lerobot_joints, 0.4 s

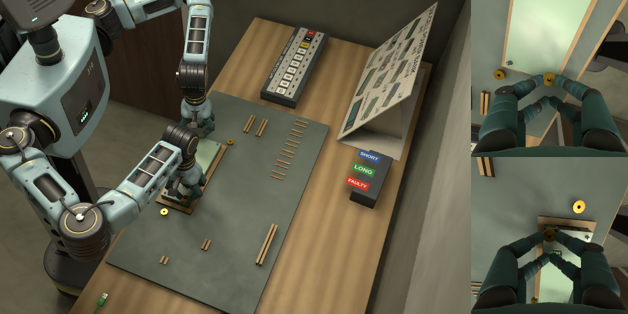R joints 91 39 -94 115 -91 86 77, 407 -100 63, 0 0 -100, -100 4 0, 13, tips 18 -14 131, 19 15 131, -19 6 128, -19 -6 128. L joints 104 42 -108 124 -86 78 -88, 372 114 62, 0 1 -100, -98 -21 0, 13, tips 19 14 130, 19 -15 131, -19 -6 127, -19 6 128. Torso joints 634. Base. Camera 716 -782 1199, -15 58 -80, 97 25 0
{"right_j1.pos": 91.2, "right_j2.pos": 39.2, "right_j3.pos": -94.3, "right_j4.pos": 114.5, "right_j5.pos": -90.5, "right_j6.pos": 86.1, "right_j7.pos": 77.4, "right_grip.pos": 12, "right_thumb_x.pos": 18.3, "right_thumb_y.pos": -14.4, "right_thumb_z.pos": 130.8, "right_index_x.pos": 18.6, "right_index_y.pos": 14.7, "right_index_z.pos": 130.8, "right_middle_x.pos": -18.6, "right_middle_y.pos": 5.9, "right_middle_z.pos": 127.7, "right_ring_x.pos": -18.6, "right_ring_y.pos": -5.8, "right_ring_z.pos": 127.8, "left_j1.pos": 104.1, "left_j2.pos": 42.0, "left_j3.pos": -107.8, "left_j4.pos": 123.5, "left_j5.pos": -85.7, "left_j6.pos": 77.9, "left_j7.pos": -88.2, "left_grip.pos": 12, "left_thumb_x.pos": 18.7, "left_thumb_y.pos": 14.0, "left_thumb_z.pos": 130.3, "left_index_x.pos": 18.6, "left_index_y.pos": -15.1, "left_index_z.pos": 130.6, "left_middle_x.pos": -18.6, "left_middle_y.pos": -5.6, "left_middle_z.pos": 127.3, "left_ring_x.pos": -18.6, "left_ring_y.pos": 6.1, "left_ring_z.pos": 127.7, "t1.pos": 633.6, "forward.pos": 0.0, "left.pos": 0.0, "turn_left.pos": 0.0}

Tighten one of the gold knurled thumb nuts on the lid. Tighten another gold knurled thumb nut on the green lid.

{"right_j1.pos": 90.3, "right_j2.pos": 39.9, "right_j3.pos": -93.4, "right_j4.pos": 111.8, "right_j5.pos": -91.0, "right_j6.pos": 86.7, "right_j7.pos": 131.3, "right_grip.pos": 1, "right_thumb_x.pos": 18.5, "right_thumb_y.pos": -2.2, "right_thumb_z.pos": 126.1, "right_index_x.pos": 18.6, "right_index_y.pos": -3.1, "right_index_z.pos": 123.7, "right_middle_x.pos": -18.6, "right_middle_y.pos": -2.7, "right_middle_z.pos": 123.1, "right_ring_x.pos": -18.6, "right_ring_y.pos": 3.1, "right_ring_z.pos": 123.6, "left_j1.pos": 102.3, "left_j2.pos": 39.9, "left_j3.pos": -106.2, "left_j4.pos": 119.4, "left_j5.pos": -86.2, "left_j6.pos": 78.7, "left_j7.pos": -151.4, "left_grip.pos": 0, "left_thumb_x.pos": 18.7, "left_thumb_y.pos": 2.5, "left_thumb_z.pos": 125.6, "left_index_x.pos": 18.6, "left_index_y.pos": 2.0, "left_index_z.pos": 123.2, "left_middle_x.pos": -18.6, "left_middle_y.pos": 1.7, "left_middle_z.pos": 123.0, "left_ring_x.pos": -18.6, "left_ring_y.pos": -1.6, "left_ring_z.pos": 124.4, "t1.pos": 634.3, "forward.pos": 0.0, "left.pos": 0.0, "turn_left.pos": 0.0}
